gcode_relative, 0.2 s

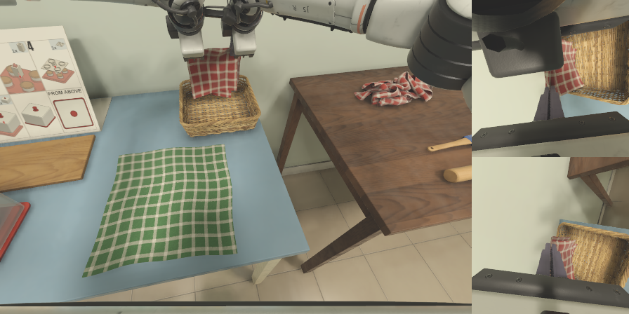R 758 5 1026, 70 13 -70, -69 -13 -71, 3. L 732 118 1031, 70 13 -71, -70 -13 -71, 2. Base. Head 0 52. Camera 145 0 1297, 62 0 -79, 0 -100 0

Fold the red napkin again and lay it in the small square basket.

T1 G91 G1 X11.6 Y3.4 Z-6.2 A0.4 B-2.8 C0.0 S5.3
T2 G91 G1 X10.6 Y2.5 Z-6.2 A0.4 B-3.0 C0.0 S0.0
